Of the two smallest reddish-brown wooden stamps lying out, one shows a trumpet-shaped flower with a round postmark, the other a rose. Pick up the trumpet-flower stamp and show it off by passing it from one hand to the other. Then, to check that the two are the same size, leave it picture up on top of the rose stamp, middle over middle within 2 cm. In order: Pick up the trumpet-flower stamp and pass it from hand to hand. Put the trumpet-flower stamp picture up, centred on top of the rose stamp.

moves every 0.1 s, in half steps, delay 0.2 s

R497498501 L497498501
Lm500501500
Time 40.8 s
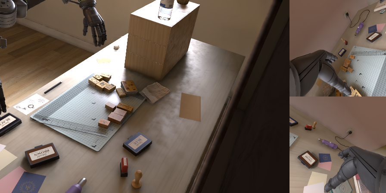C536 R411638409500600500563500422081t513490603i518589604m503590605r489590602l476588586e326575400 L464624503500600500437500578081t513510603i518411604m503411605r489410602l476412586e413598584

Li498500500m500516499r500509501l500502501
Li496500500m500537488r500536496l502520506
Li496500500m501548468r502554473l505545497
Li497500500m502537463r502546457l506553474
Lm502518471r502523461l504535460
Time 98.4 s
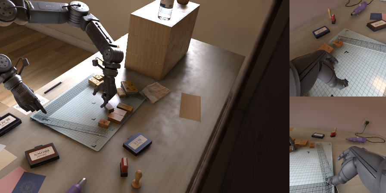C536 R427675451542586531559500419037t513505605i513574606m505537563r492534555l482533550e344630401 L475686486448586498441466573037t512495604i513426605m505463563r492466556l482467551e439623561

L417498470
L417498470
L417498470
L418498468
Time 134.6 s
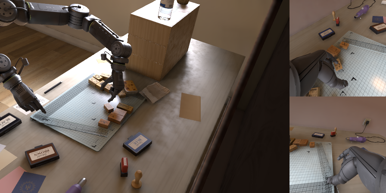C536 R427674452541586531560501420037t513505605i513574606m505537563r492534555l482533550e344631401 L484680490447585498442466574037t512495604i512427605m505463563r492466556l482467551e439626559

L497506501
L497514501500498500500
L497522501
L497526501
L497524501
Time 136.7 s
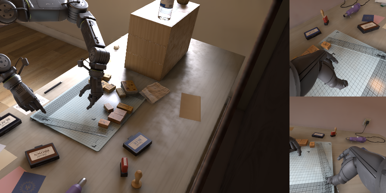C536 R427674452541586531560501420037t513505605i513574606m505537563r492534555l482533550e344631401 L461686481448585497441466573037t512495604i513426605m505463563r492466556l482467551e437620563

L418498468
L418498468
L419498470
L425498473
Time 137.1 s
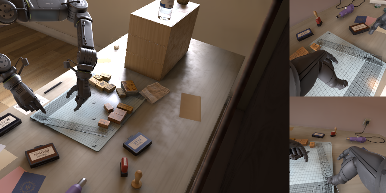C536 R427674452541586531560501420037t513505605i513574606m505537563r492534555l482533550e344631401 L449686475448585497441466573037t512495604i513426605m505463563r492466556l482467551e437620563

L436498476
L451498482
R499500502 L464494486
R509502510 L478478490
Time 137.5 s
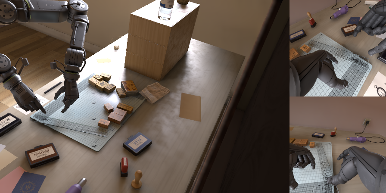C536 R427674452541586531560501420037t513505605i513574606m505537563r492534555l482533550e344631401 L438686471448585497441466573037t512495604i513426605m505463563r492466556l482467551e438622562

R521506522 L491456490
R538516539 L511426481492500499500
R550526549499500497500 L526406466484500497500
R550536549 L542398451475500498500
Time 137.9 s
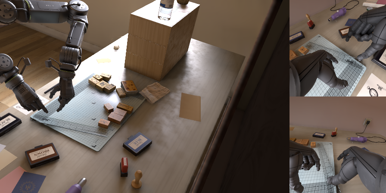C536 R429675453541586531560501420037t513505605i513574606m505537563r492534555l482533550e345631402 L435682469448585497441466573037t512495604i513426605m505463563r492466556l482467551e438623562

R542540543e532538556 L552402438473500497500e512514477
R528540530e518544543 L552412438473502497500
R516534518e508544532 L548422441475500498500
R507522510e503532519 L536438455479500497500
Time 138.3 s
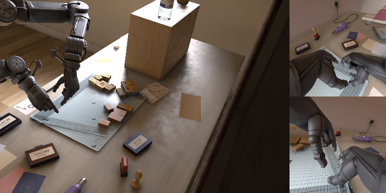C536 R436681461541586531560500420037t513505605i513574606m505537563r492534555l482533550e351634411 L442667461449585487440476576037t512495604i513426605m505463563r492466556l482467551e439623560

L524452467484500497500
L513470482
hold
hold
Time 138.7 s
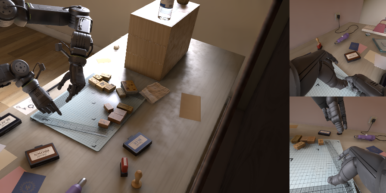C536 R438684462542586531560500420037t513505605i513574606m505537563r492534555l482533550e352640414 L448658454450584478440485579037t512495604i513426605m505463563r492466556l482467551e441626556

hold
hold
R490488493 L511502514502500501500
R482476487 L528506530505500502500
R467462472 L553512554510500502500
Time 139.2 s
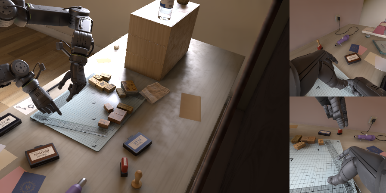C536 R438684462542586531560500420037t513505605i513574606m505537563r492534555l482533550e352640414 L449657453451584477440486579037t512495604i513426605m505463563r492466556l482467551e441626555

R454456460 L570518573513500501500
R447458452 L582524587515500500500
R448464455e466468450 L586528591515500500500
R457470463e472466459 L586534591515500500500
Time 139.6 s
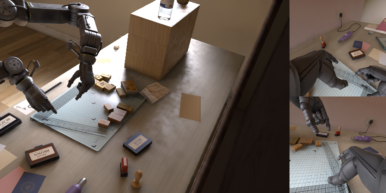C536 R433679458542585531560500420037t513505605i513574606m505537563r492534555l482533550e350638409 L457659462449584481440482578037t512495604i513426605m505463563r492466556l482467551e440623558

R468478473e481464470 L586540591517500501500
Re490474483 L584552588517500501500
L579560583517500501500
L567566571517500501500
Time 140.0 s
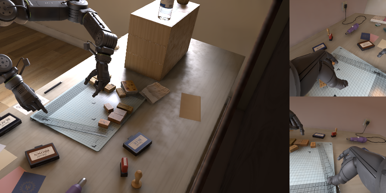C536 R427675452542585531560499420037t513505605i513574606m505537563r492534555l482533550e344633402 L471665476449585488441475576037t512495604i513426605m505463563r492466556l482467551e438619562

L553566559514500502500
L537558540513500501500
L524546526
L511530514
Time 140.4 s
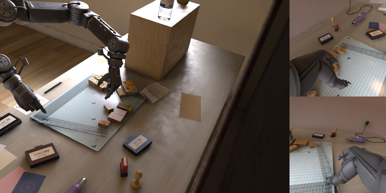C536 R427674452542586531560500420037t513505605i513574606m505537563r492534555l482533550e344631401 L482675487447585495441468574037t512495604i513426605m505463563r492466556l482467551e439622560

hold
hold
hold
hold
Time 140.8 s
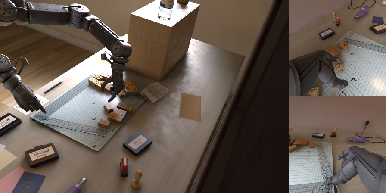C536 R427674452542586531560500420037t513505605i513574606m505537563r492534555l482533550e344631401 L484680490447585497441466573037t512495604i513426605m505463563r492466556l482467551e439625559

hold
L496506500501500498500
L496514500
L497522503
L497526501
L497524501
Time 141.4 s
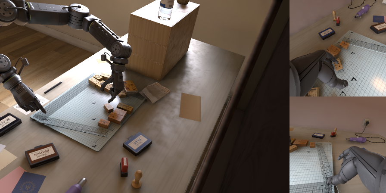C536 R427674452542586531560500420037t513505605i513574606m505537563r492534555l482533550e344631401 L484681490447585498441466573037t512495604i513426605m505463563r492466556l482467551e439625559

L497518501
R496498500 L497510501
L496504500
L488504497
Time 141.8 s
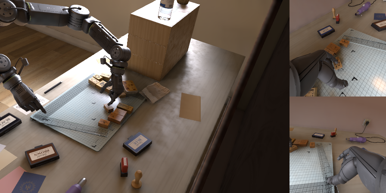C536 R427675452542586531560500420037t513505605i513574606m505537563r492534555l482533550e344631401 L484685490448585498441466573037t512495604i513426605m505463563r492466556l482467551e440627558

L478504495
L464504488
L448502483
L434502477i500498500
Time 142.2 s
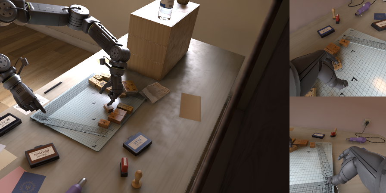C536 R426674452542586531560500420037t513505605i513574606m505537563r492534555l482533550e344631401 L483685490448585497441466573037t512495604i513428605m505463563r492466556l482467551e439626559

L424504475
L421500471
L417496470
L417498470i500501500
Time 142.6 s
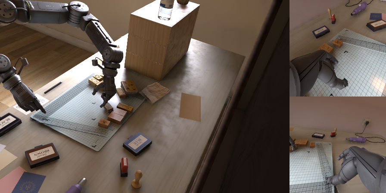C536 R427675452542586531560500420037t513505605i513574606m505537563r492534555l482533550e344631401 L475686486448585498441466573037t512495604i513426605m505463563r492466556l482467551e438623561

L417498470
L417498470
L417498470
L417498470
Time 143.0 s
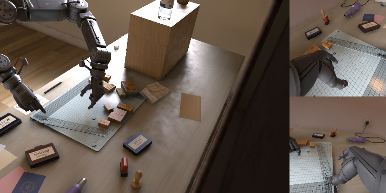C536 R426674452542586531560500420037t513505605i513574606m505537563r492534555l482533550e344631401 L463686481448585498441466573037t512495604i513426605m505463563r492466556l482467551e437620563

L417498470
L418498468
L420498469
L427498472
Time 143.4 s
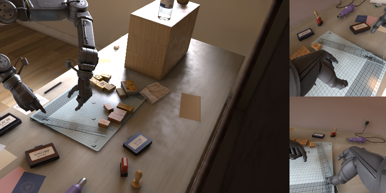C536 R426674452542586531560500420037t513505605i513574606m505537563r492534555l482533550e344631401 L450686476448585498441466573037t512495604i513427605m505463563r492466556l482467551e437619563

L436498476
L451498482
R499498502 L464494488
R509502510e513490510 L480478491
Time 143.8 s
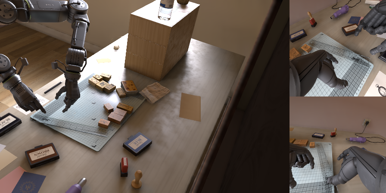C536 R426674452542586531560500420037t513505605i513574606m505537563r492534555l482533550e344631401 L439686472448585498441466573037t512495604i513427605m505463563r492466556l482467551e438622562

R521506521e528490526 L491456490
R538516537 L509428480492502499500
R550526549 L526406466484502497500
R550536549e541534560 L543398449475500498500
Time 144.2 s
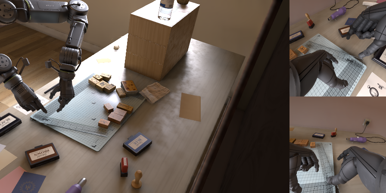C536 R428675453542586531560500420037t513505605i513574606m505537563r492534555l482533550e345630402 L435684470448585497441466573037t512495604i513427605m505463563r492466556l482467551e438622562

R540542542500502500500e529552557 L552400438472500499500
R528540530e515556544 L550412437472500499500
R516534518e506550531 L546424442475500498500
R507522510e501534518 L536440455479500497500
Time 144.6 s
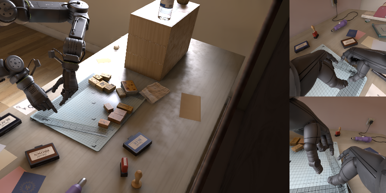C536 R436680460542586531560500420037t513505605i513574606m505537563r492534555l482533550e351634410 L441669463449585489441474576037t512495604i513427605m505463563r492466556l482467551e439622560

L524454467486500498500e509512480
L513470482490500498500
hold
hold
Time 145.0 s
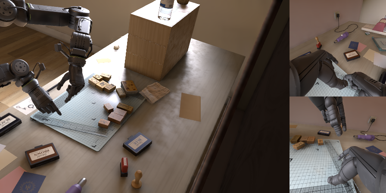C536 R438684462542586530559500419037t513505605i513574606m505537563r492534555l482533550e352640414 L447659455450584479441484579037t512495604i513427605m505463563r492466556l482467551e441627556

hold
hold
R490488493 L511502514503500499500
R482474486 L528504530506500501500
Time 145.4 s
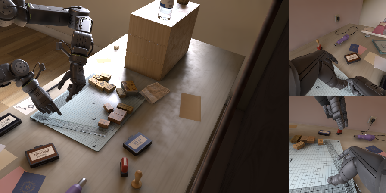C536 R438685462542586530559500419037t513505605i513574606m505537563r492534555l482533550e352640415 L448657454450584477441486579037t512495604i513427605m505463563r492466556l482467551e441626556

R467462472 L553510554511500500500
R454456460 L571516571513500501500
R448458455 L583524585514500502500
R450464456e463470446 L587528589514500502500
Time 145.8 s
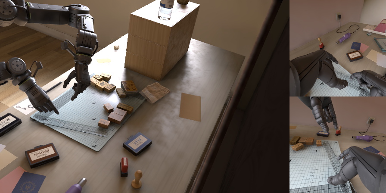C536 R435681460542586530559500419037t513505605i513574606m505537563r492534555l482533550e351639412 L454658459450584480441483579037t512495604i513427605m505463563r492466556l482467551e440624557

R457470463e471464456 L589534590515500500500
R468478473e480464467 L587540589517500501500
R480486482e490474483 L585550588517500501500
L581560584517500501500
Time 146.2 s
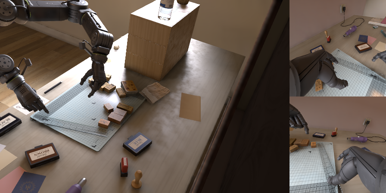C536 R428676453542586530559500419037t513505605i513574606m505537563r492534555l482533550e345634403 L467663472449585487441477577037t512495604i513427605m505463563r492466556l482467551e438620561

L569564572517500501500
L554566557515500500500
L537558540
L523546528509500500500
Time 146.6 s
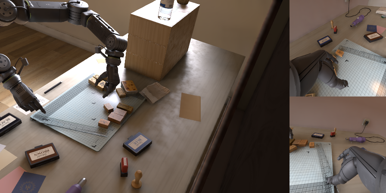C536 R426674451542586530559500419037t513505605i513574606m505537563r492534555l482533550e344631401 L480672485448585494441469575037t512495604i513427605m505463563r492466556l482467551e439621561

L511530516
hold
hold
hold
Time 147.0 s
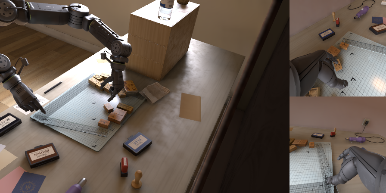C536 R426674451542586530559500419037t513505605i513574606m505537563r492534555l482533550e344631401 L484680490447585498441466573037t512495604i513427605m505463563r492466556l482467551e439625559

hold
L498506499
L498514499498498499500
L498522499
L497526501
